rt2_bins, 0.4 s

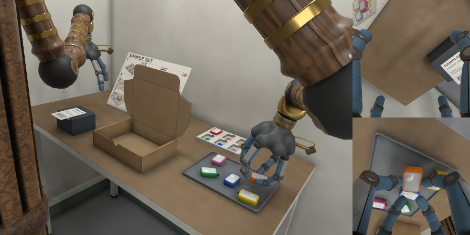R 509 -375 862, -11 24 -97, -93 32 18, 43, tips 0 -35 178, 36 3 177, 0 28 175, -27 0 174. L 476 438 968, 0 0 -100, 0 -100 0, 195, tips 0 110 179, 110 0 179, 0 -110 179, -110 0 179. Base. Camera -220 -588 1319, 75 54 -38, 61 -78 9

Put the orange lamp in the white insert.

0 135 133 131 126 130 121 200 128 126 129 130 127 128 128 129 129 127 128 129 128 128 128 128 128 128 0 128 128 128 128 128 128 128 128 128 128 128 128 128 128 128
